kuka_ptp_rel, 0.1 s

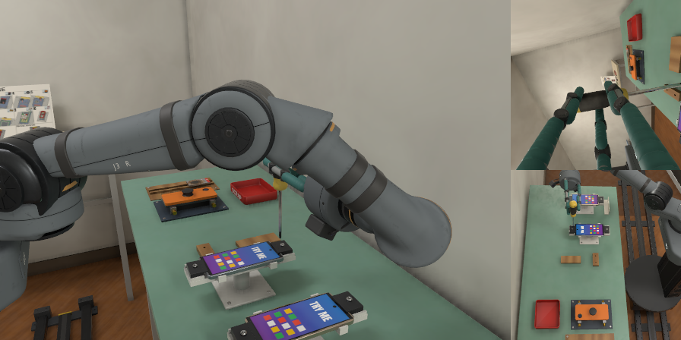R joints 28 9 69 61 -4 159 35, 592 -73 1097, 4 100 1, 49 -1 -87, 45. Torso joints 768. Base. Camera 241 -630 1307, 44 84 -33, 88 -47 -2

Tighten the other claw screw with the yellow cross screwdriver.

PTP_REL {A1 0.97, A2 -1.68, A3 1.14, A4 -2.22, A5 -0.87, A6 1.38, A7 -0.23}
GRIP(32.3)
